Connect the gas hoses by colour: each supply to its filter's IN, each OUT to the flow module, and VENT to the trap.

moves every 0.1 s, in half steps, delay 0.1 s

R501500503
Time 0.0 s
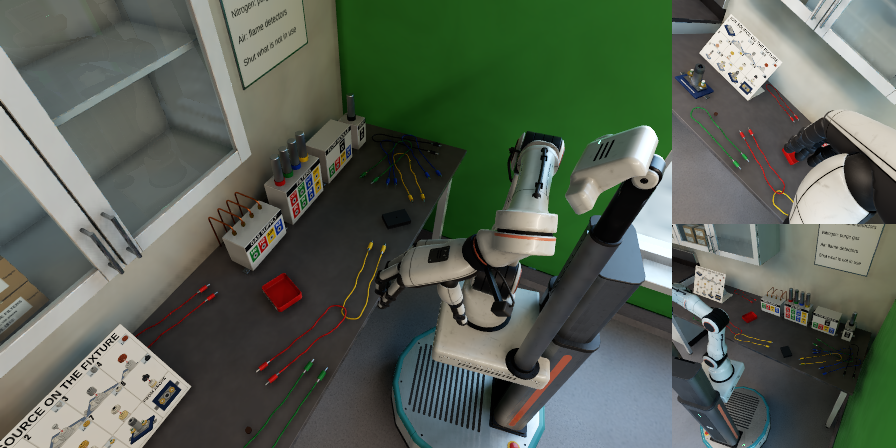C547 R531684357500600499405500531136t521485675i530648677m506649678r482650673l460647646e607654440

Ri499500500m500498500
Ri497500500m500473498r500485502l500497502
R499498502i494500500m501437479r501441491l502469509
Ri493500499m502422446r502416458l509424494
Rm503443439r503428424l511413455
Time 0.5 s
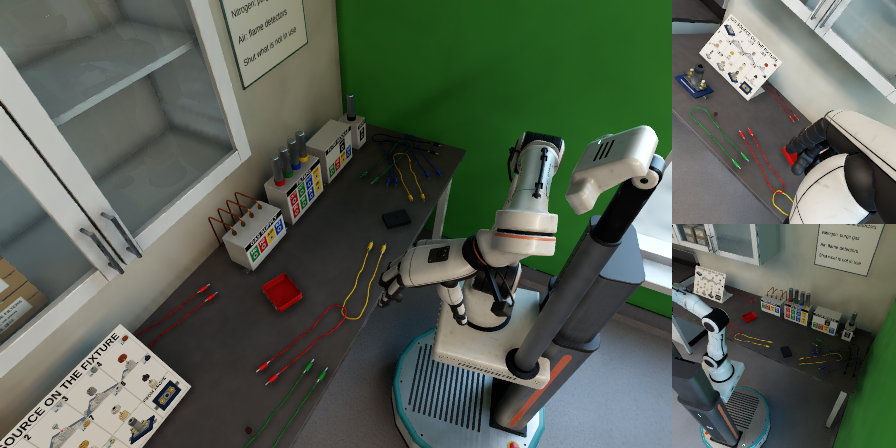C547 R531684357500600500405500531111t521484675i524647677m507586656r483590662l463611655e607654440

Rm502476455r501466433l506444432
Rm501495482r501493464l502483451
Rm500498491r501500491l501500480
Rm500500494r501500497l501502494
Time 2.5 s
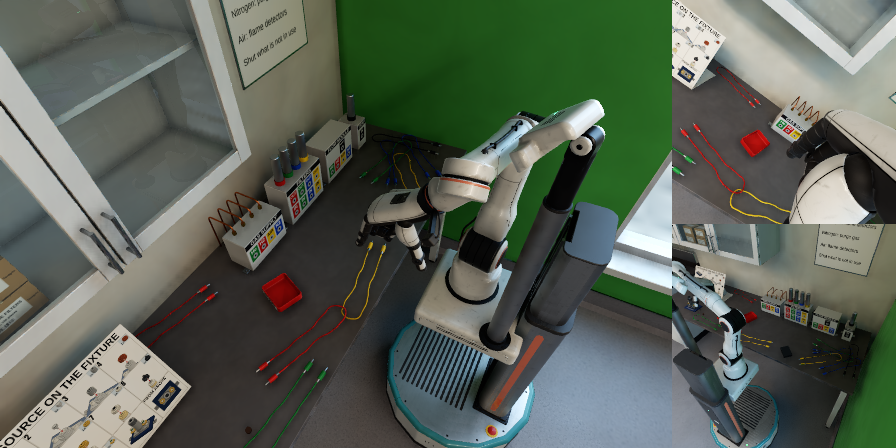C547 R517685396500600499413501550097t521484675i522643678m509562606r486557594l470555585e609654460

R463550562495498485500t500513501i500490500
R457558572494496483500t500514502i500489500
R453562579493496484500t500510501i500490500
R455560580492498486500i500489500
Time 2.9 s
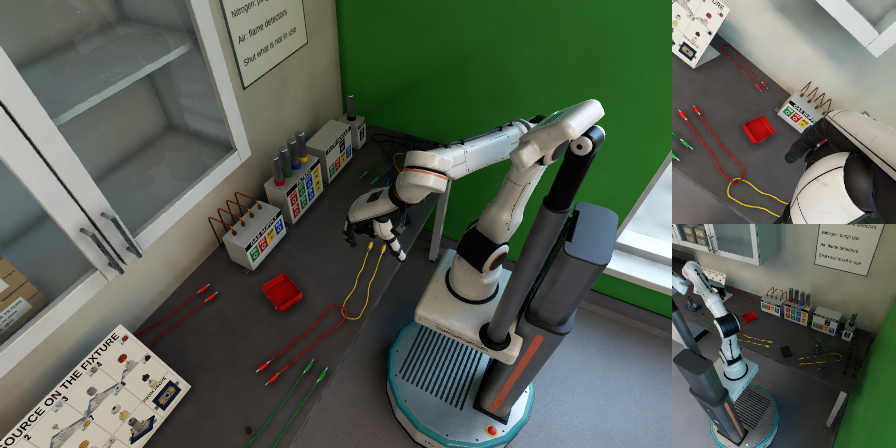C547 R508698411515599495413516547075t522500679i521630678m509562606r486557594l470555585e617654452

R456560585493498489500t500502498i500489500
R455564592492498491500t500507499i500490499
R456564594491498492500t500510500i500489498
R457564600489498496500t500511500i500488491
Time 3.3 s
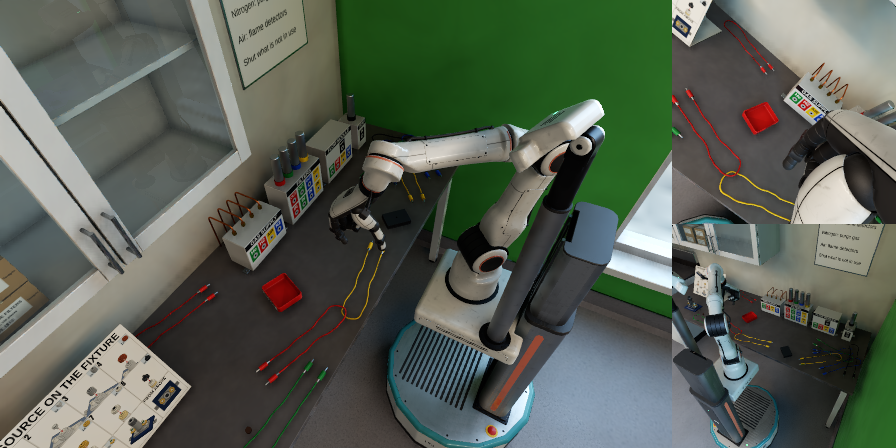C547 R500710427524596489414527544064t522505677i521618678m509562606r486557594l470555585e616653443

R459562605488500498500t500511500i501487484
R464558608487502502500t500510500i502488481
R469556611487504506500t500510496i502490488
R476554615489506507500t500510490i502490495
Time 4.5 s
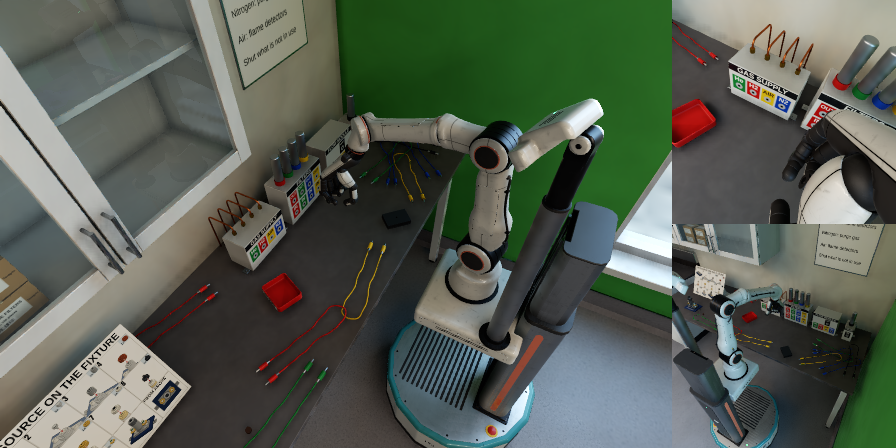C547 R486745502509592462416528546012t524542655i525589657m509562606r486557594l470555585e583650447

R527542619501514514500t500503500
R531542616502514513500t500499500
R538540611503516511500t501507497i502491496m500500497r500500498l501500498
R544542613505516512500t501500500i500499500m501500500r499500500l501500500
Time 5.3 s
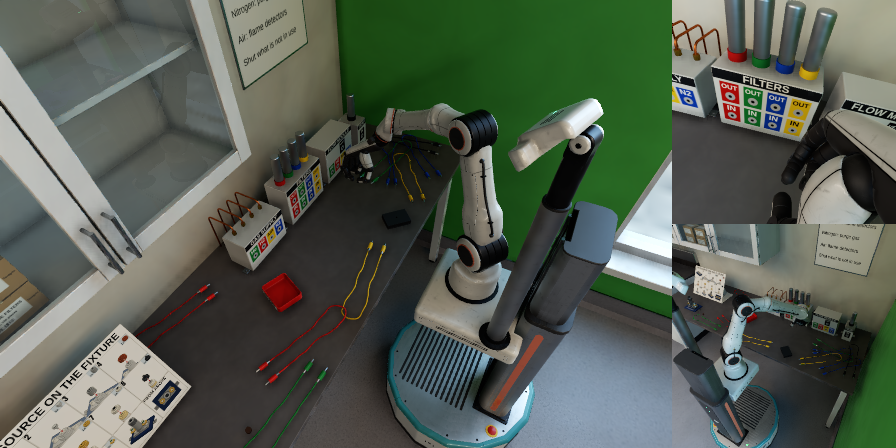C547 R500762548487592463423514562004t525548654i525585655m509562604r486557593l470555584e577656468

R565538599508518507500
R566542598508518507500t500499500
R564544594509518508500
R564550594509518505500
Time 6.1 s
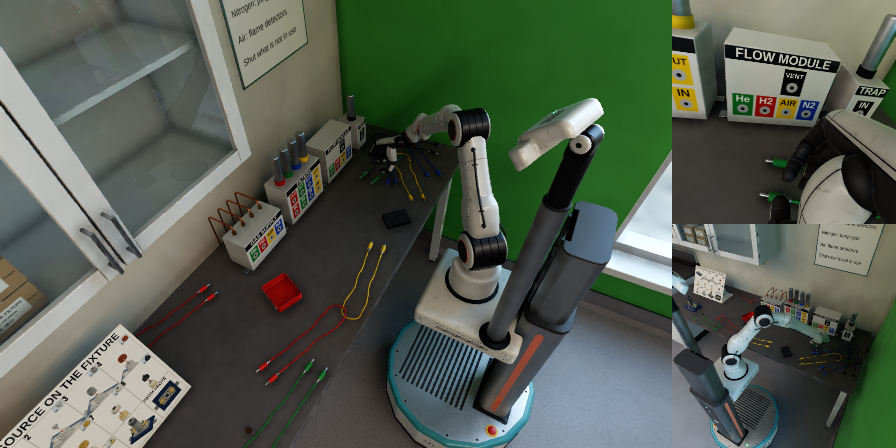C547 R526787590470592476441502581008t525545655i525588656m509562606r486557594l470555585e583672497

R512546519504504500500
R504522505
hold
hold
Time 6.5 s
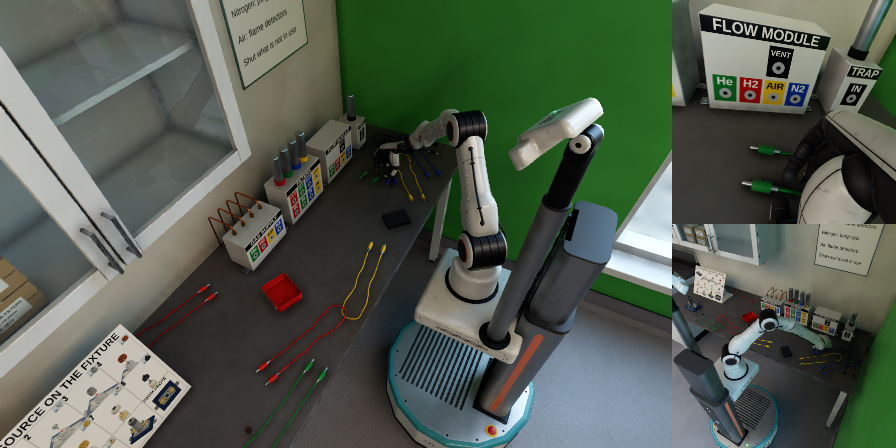C547 R528793593470593478442501581008t525545655i525588656m509562606r486557594l470555585e583675500

hold
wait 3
R500496496
hold
hold
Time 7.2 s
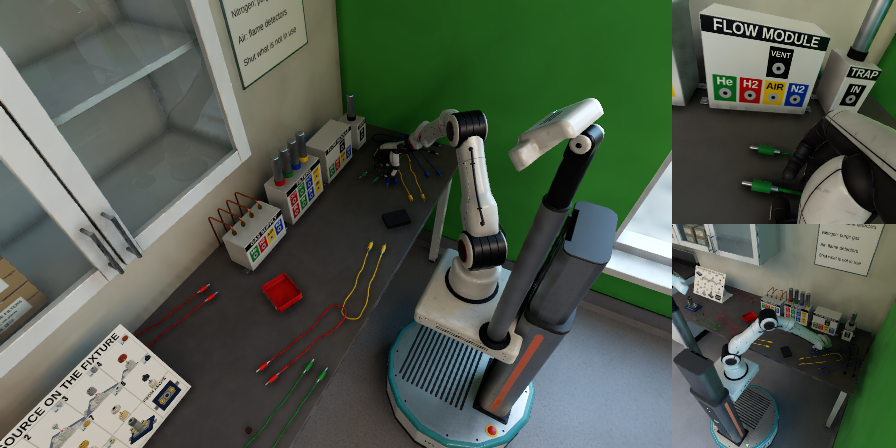C547 R528793593470593478442500582008t525545655i525588656m509562606r486557594l470555585e583675500

R501498498
hold
R487504495
R470512492502502501500
R465522492
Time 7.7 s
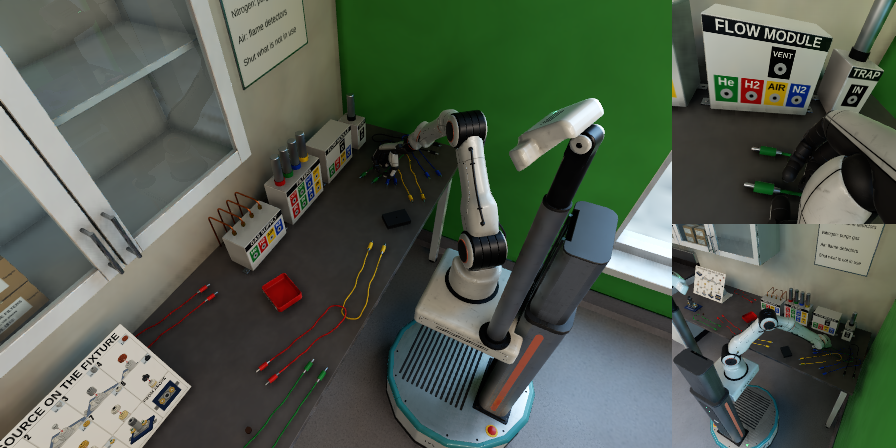C547 R526794592470593478442500582008t525545655i525588656m509562606r486557594l470555585e582675500

R472532493501502498500
R486536497
R495532497
R500518496
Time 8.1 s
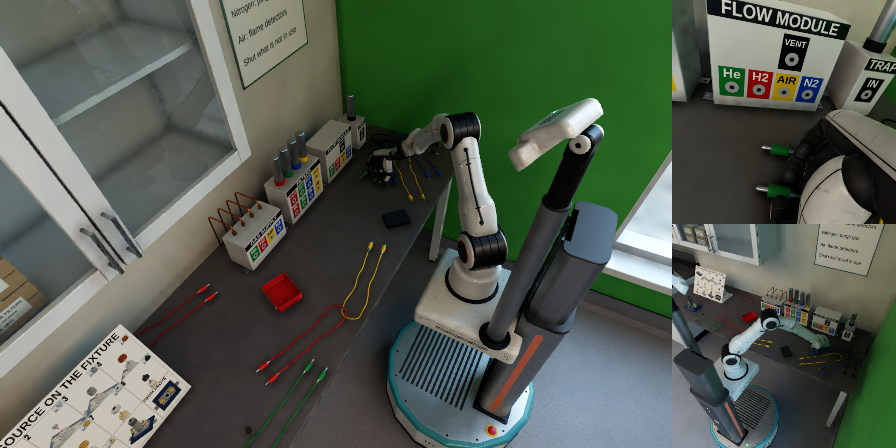C547 R521801592470593479443501582008t525545655i525588656m509562606r486557594l470555585e579678502

R502506497
hold
Rt499499501
Rt499501501i500500501
Rt499505501i500496501
R500504496
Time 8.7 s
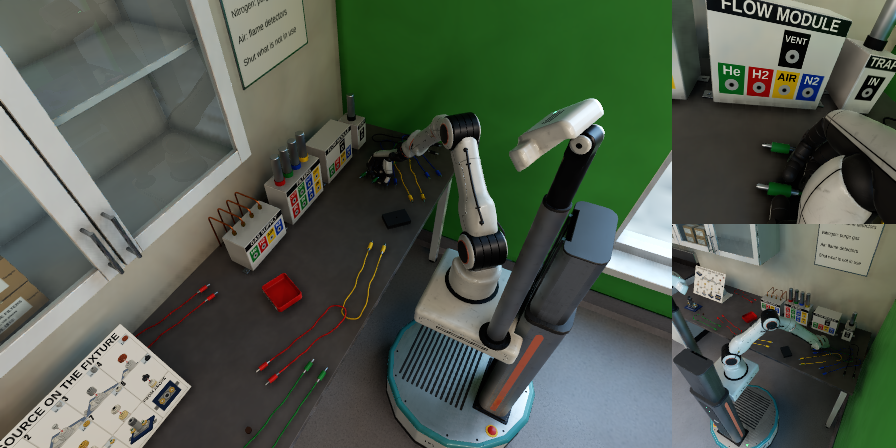C547 R521802592470593479443500582007t525546654i525587656m509562606r486557594l470555585e579679502

Ri500496500
Rt499503500i500495500
Rt499498500
Rt500501499i501497499
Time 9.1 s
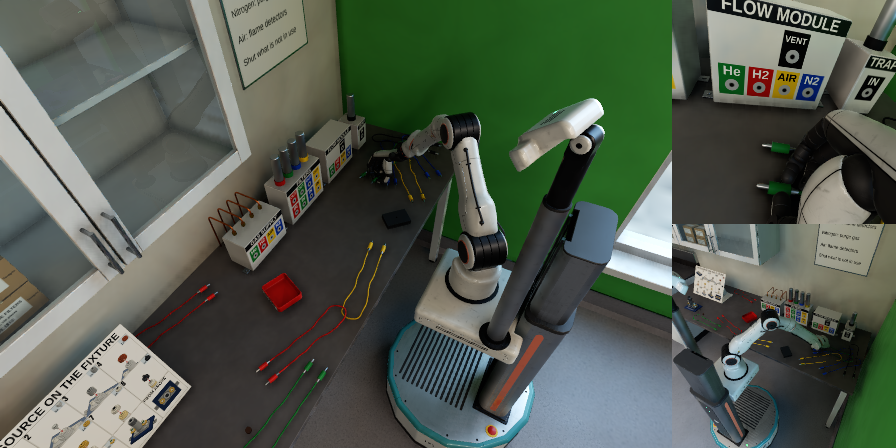C547 R521802592470593479444500583001t525550654i526582657m509562605r486557594l470555585e579679502

Rt502515493i503486492m500500497r500500497l500501497
Rt503527485i505476484m500499495r500500496l501501496
Rt504532482i506472481r500500496
Rm500500495r500500496l501501496
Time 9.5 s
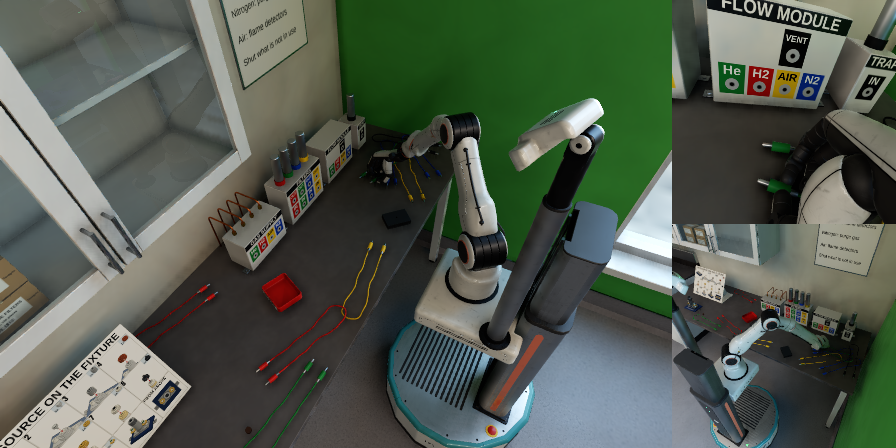C547 R521802592470593479443500582000t525552653i527580654m509561601r486557590l470556581e579679502

Rt504531482i505472482m500500495r500500496
R501490498i506472482r500501496l501501497
R501466498m500500496r500501496l500501497
R506438497501498503500t504530482m500500496r500501496l500501497
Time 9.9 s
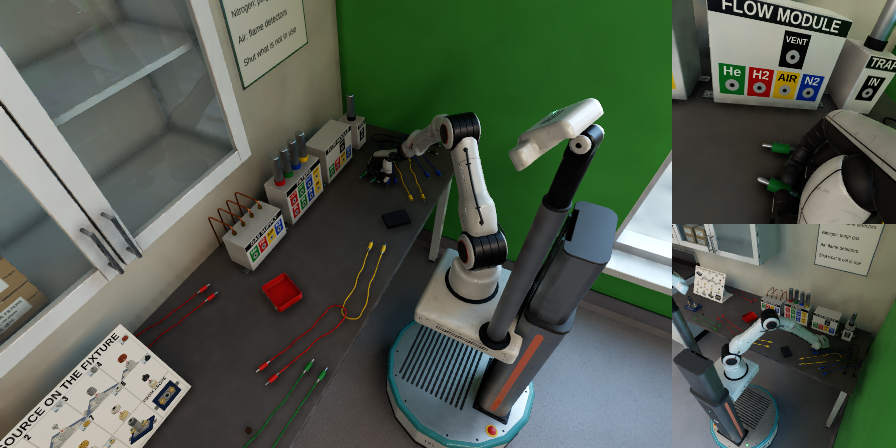C547 R521801592470593479443500582000t525553653i526580655m509561596r486558586l470557578e579678502

R517416494501492503500t504529482i506473482m500500496r500501496l500501497
R538424489500478500500t504531481i506471481m500501496r499501496l500501497
R565462482498460499500t505531481r499501497l500501497
R589494477497448501500m500502498r499502498
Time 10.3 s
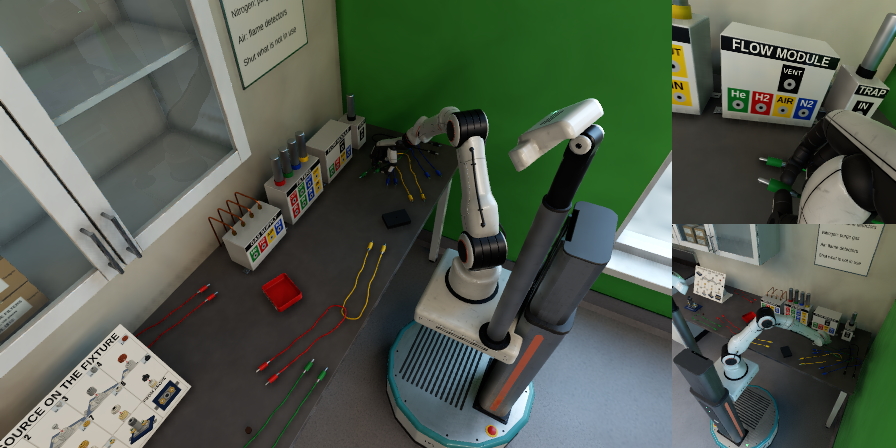C547 R527786590472593477434499575000t525553654i526580655m509562591r486559581l469559574e582673497

R597504475496444502500
R597506475495444502500
R595506474496442500500
R595506474496442500500
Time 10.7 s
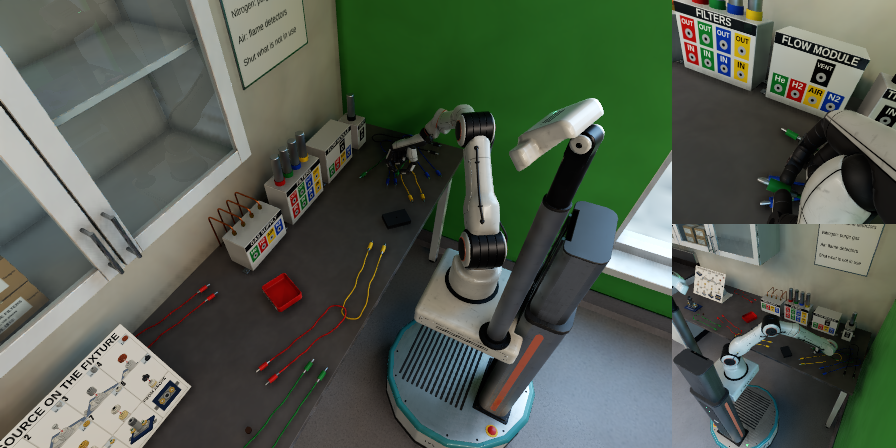C547 R548787584484593467409499543000t525553654i526580656m509563590r485560580l469559572e590679504

R595506474496442500500
R588520474496448500500
R575544478494456499500
R556560483495468497500
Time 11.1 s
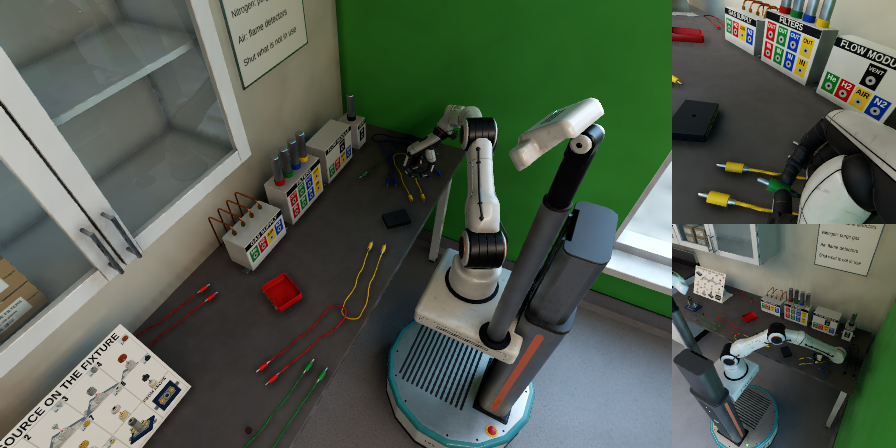C547 R568791579498593463400499504000t525553654i526580656m509563590r485560580l469559572e596689512

R528560491497482498500
R507542495
R502520497t505530481i506473481m500501499r500501499
hold
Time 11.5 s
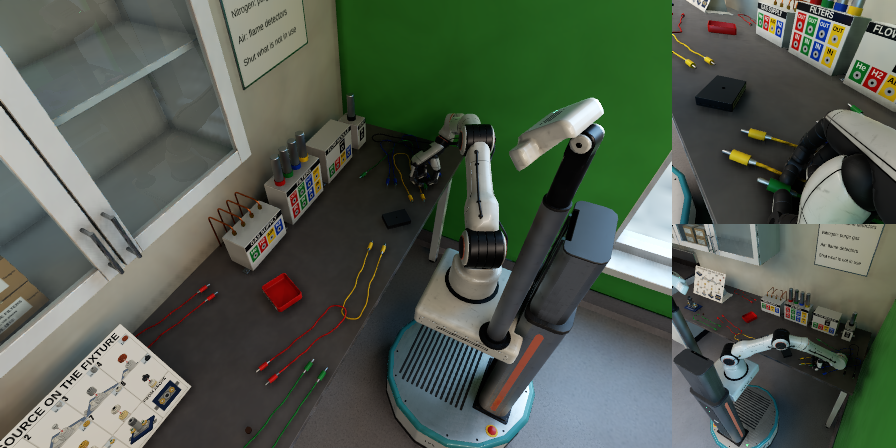C547 R574802578503592461400500492000t525553654i526580656m509563590r485560580l469559572e598699517

R501498498t504528484i506473483m500501498r500502499
Rt503525487i505476486m500501497r500502497l500501498
Rt502521489i504480489m500501496
Rt502518491i504482491m500501498
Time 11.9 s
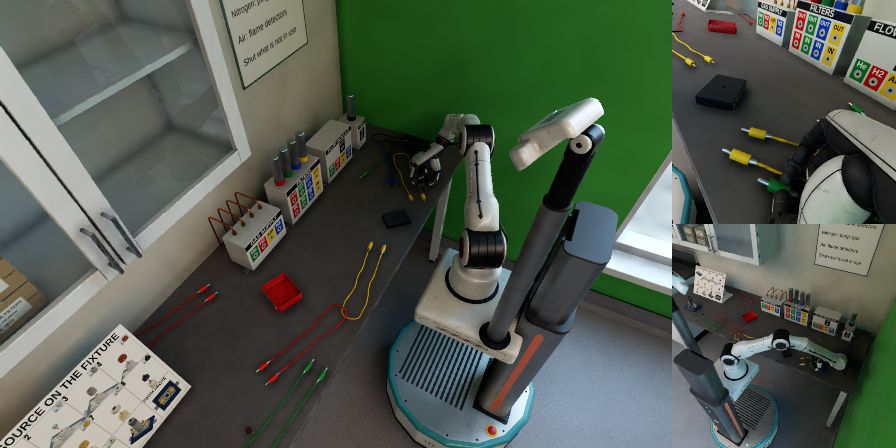C547 R574802578503592461400500492000t525552654i526580656m509565586r486562577l468560570e598699517

Rt501513493i502487493m500499503r500499502l501499502
Rt500503498i500498498m500500509r500498505l502496505
Rt500494500i499507500m500497517r500496510l502496513
Rt500493500i499509500m500498510r500496513l501497511
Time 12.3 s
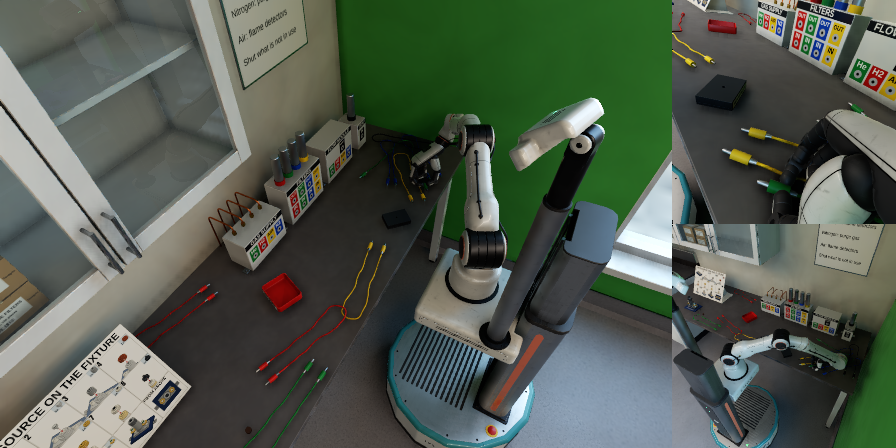C547 R574802578503592461400500492001t525551654i526582656m509564595r486559583l470557576e598699517

Rt500493501i499508501m500499506r500498510
Ri499506501m499500503r500499506
R499498497t500499501r500500503l501500502
Rm500500503
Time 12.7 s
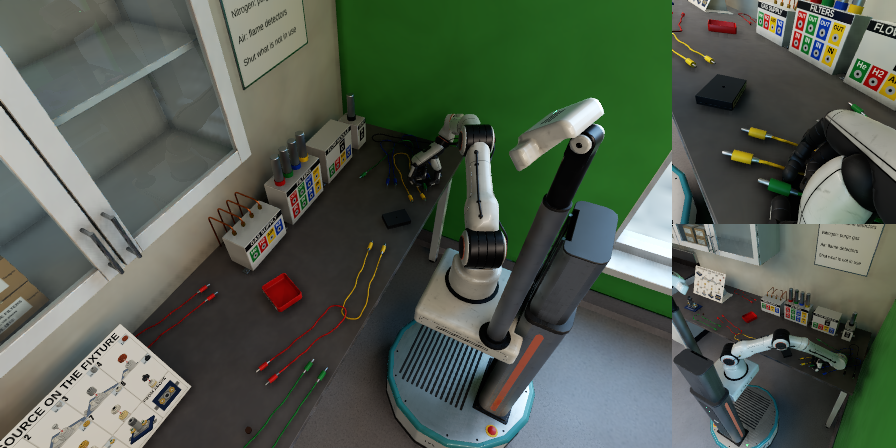C547 R574802578503592461400500492011t525544655i525590657m509562602r486557593l470556584e598699517

Rm500500503
R501496498t500501500
R505476496i500499500
R508448493i500498500
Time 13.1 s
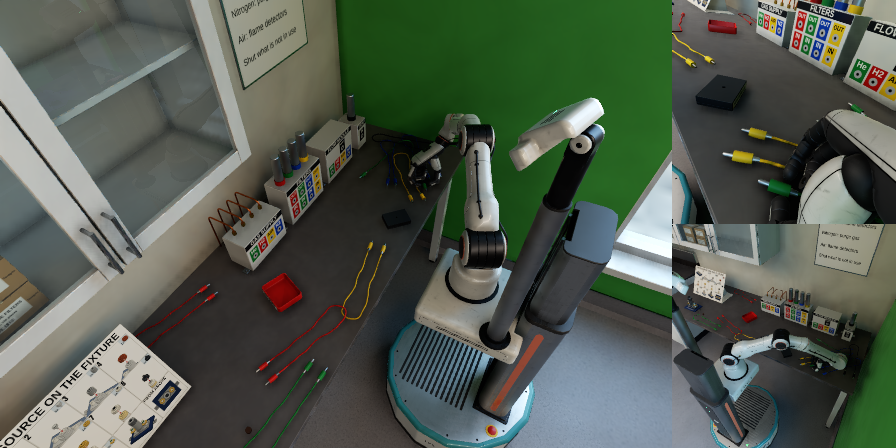C547 R574801578503592461400500492010t525545655i524591657m509562605r486557594l470556585e598699517

R501428494500510500500
R487424499500520500500i500497500
R449444517500530500500
R412470537500540500500
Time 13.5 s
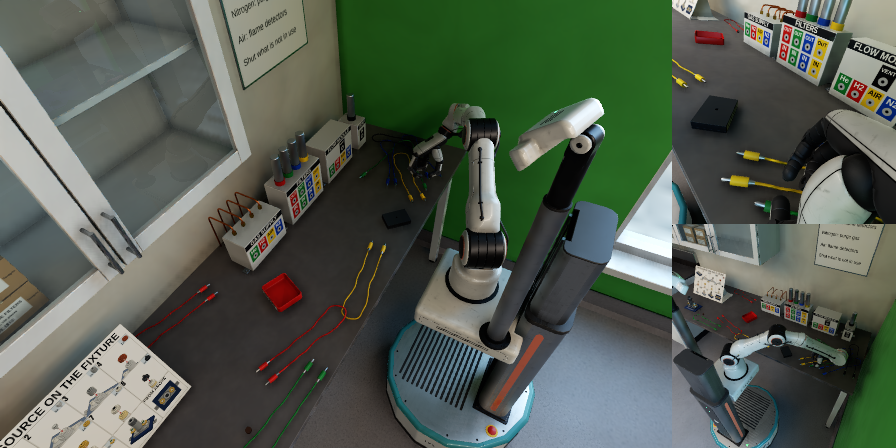C547 R570786579497592462400500507009t525545655i525589657m509562605r486557594l470556585e597688511

R393486547500544500500
R389486550503544499500
R392486549504544500500
R390486548504544500500
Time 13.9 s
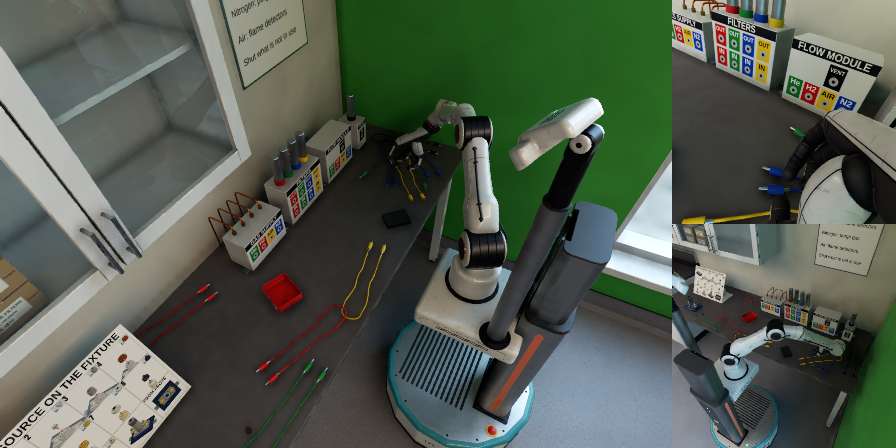C547 R548783588488592463406501534009t525545655i525589657m509562605r486557594l470556585e592687510

R393486547504544500500
R393488547506544501500
R403512541506540501500
R418542534506534501500
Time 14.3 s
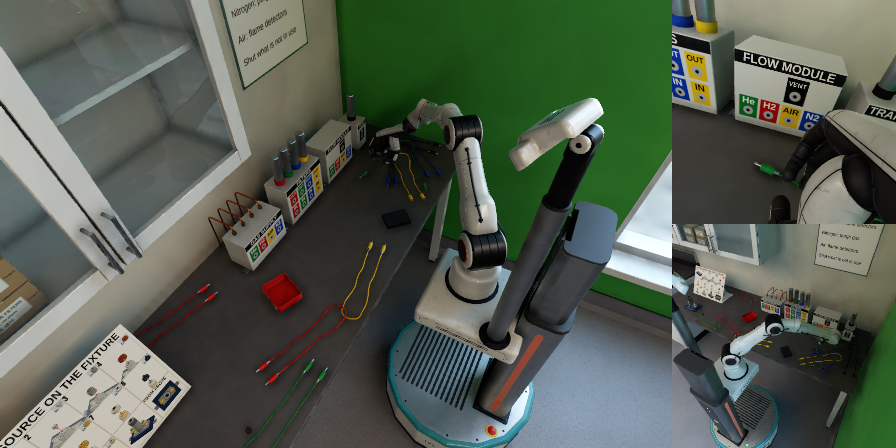C547 R525781599477592469422501562009t525545655i525589657m509562605r486557594l470556585e583684508

R450558520504524500500
R480554507
R496534500
R499512497
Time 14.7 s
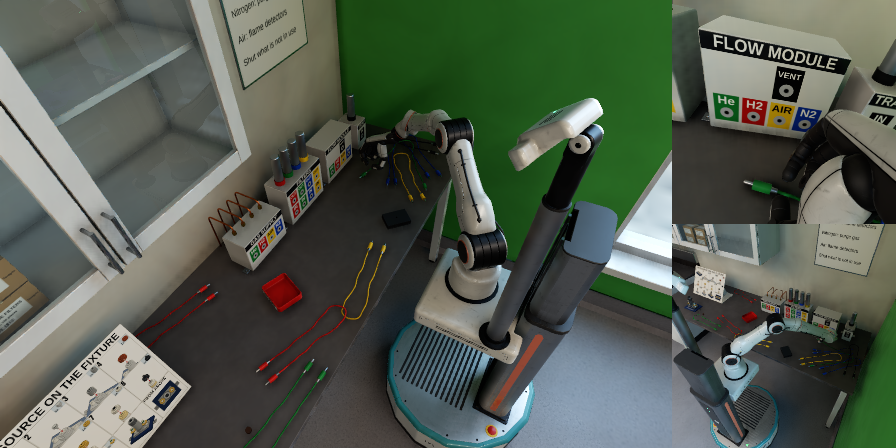C547 R515792604474593473431501572009t525545655i525589657m509562605r486557594l470556585e577688509

hold
hold
R483506493
R467514488503502499500
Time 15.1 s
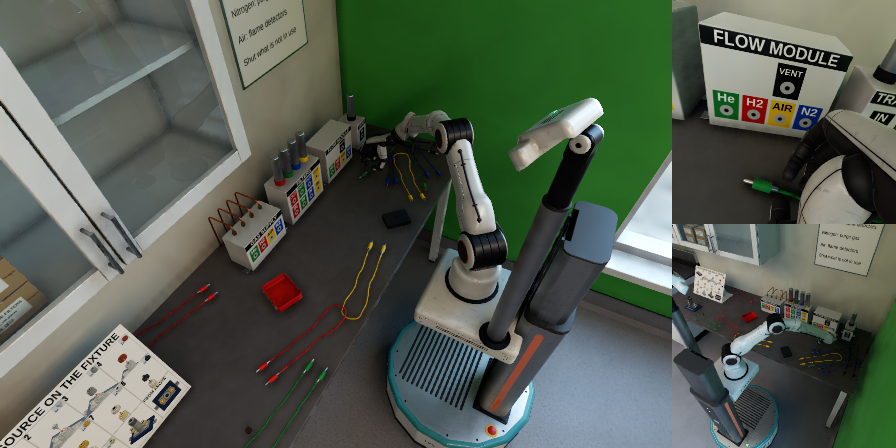C547 R514793603473593474431500572009t525545655i525589657m509562605r486557594l470556585e577688510

R466526487
R474532490
R487534495
R497530498
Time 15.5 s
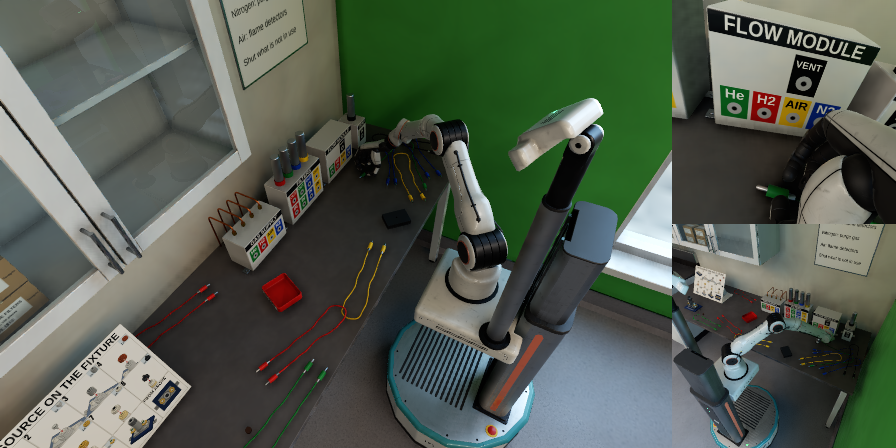C547 R508800602473593475431500573009t525545655i525589657m509562605r486557594l470556585e573690510

R501516498
hold
hold
Rt499503500i500495500
hold
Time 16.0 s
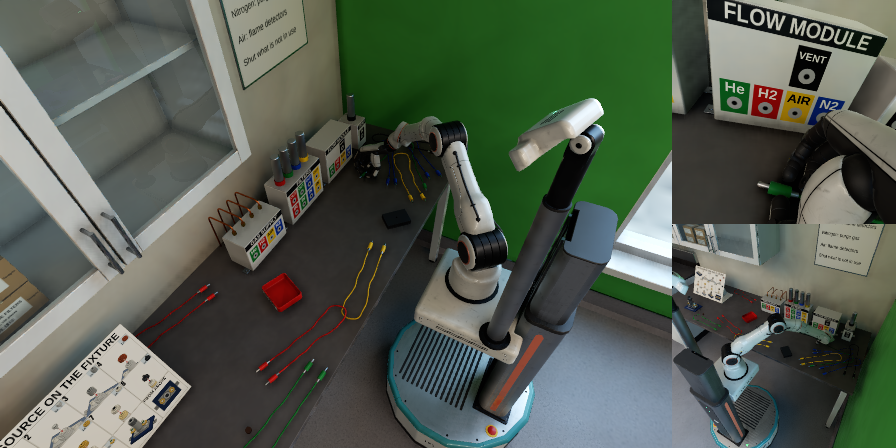C547 R508802602473593476432499573008t525545654i525588656m509562605r486557594l470556585e573691511

R502504497t499503500
Rt499503500i500495500
hold
Rt499503500i500495500
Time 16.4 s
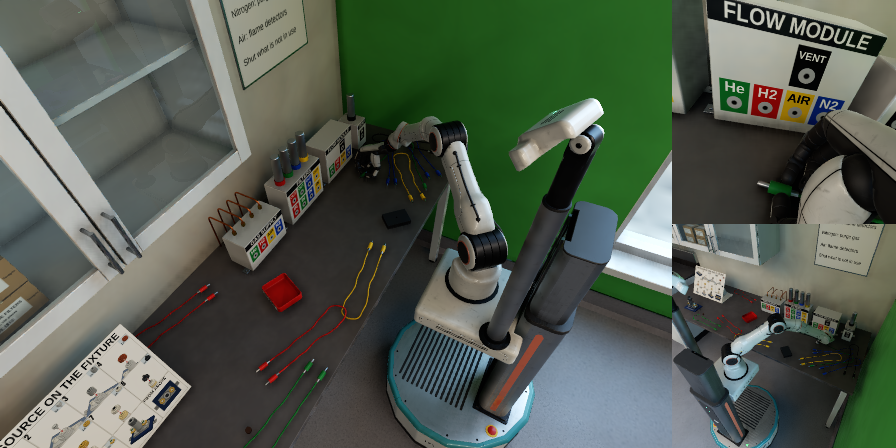C547 R508802602473593476432499573002t525549654i526582656m509562605r486557594l470556585e573691511

Rt500504498i501495498r500500499l500500499
Rt502517492i504484491m500500497r500501496l500500497
Rt504528484i506474482m500500495r500500496l501500496
Rt504531482i506471479r500500496
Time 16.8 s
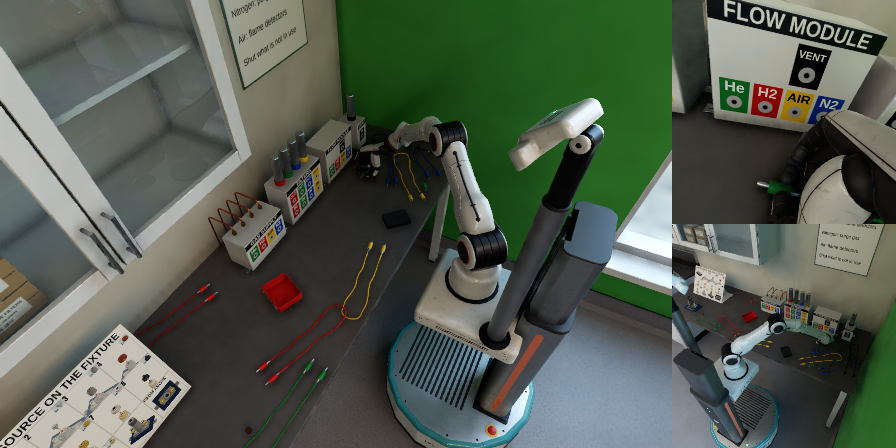C547 R508802602473593476432500573000t525550653i528580655m509562604r486557592l470556583e573691511

Rt504532481i504471480m500500495r500500496l501501496
Ri506472481m500500496r500500496
Rm500500496r500500496l501501497
Rm500500496r499501496l500501497
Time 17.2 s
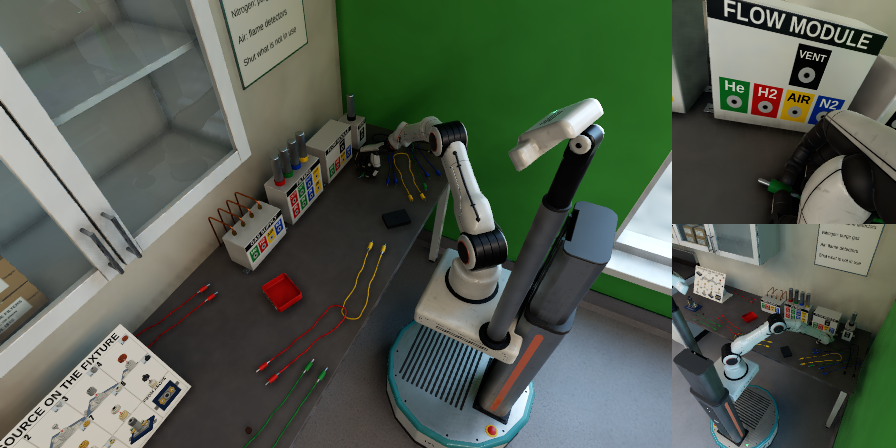C547 R508802602473593476432499573000t525552653i526579655m509562597r486557586l470557578e573691511

Rm500500496r499501496l500501497
Rm500500496r499501496l500501497
Rm500500496r500501497l500501497
hold
